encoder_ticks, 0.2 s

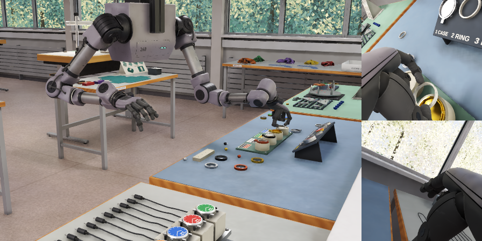R joints -42 22 135 -25 -22 55, 363 -300 190, 61 13 -78, 79 -16 59, 96, tips 15 -12 123, 26 105 124, 5 106 125, -16 106 122, -40 102 103. L joints 19 5 79 -32 -91 78, 516 415 64, 0 1 -100, -14 -99 -1, 22, tips 15 -20 108, 23 -70 110, 5 -44 67, -12 -41 60, -27 -38 54. Torso joints 547. Base. Camera 1444 -1272 563, -66 71 -24, 73 68 1
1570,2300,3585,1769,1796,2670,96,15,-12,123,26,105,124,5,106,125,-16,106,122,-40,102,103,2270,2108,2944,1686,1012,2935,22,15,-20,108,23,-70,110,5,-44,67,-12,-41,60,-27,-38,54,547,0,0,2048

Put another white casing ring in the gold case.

1572,2296,3586,1774,1796,2662,96,15,-12,123,26,105,124,5,106,125,-16,106,122,-40,102,103,2244,2087,2983,1666,995,2931,7,16,-24,108,23,-66,109,5,-44,66,-11,-41,60,-27,-38,54,547,0,0,2048
